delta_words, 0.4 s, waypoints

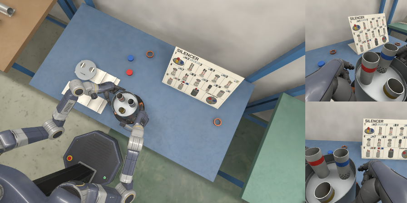R -95 1080 131, -43 83 36, 68 3 74, 73, tips 14 -13 123, 15 106 124, 7 44 72, -10 41 63, -22 40 56. L -201 1083 227, 42 81 -42, -67 -3 -74, 72, tips 13 13 123, 15 -106 124, 7 -44 72, -10 -41 63, -22 -40 57. Base. Camera 1260, 1 98 18, 100 -1 0

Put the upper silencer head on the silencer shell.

R right 12 up 21 near 10 tipaway 0 close 1t500500500i500500500m500500502r500500502l500500502 L left 12 up 21 away 11 tipaway 0 close 24t502482501i501515502m500500502r500501502l501501502 B500500500
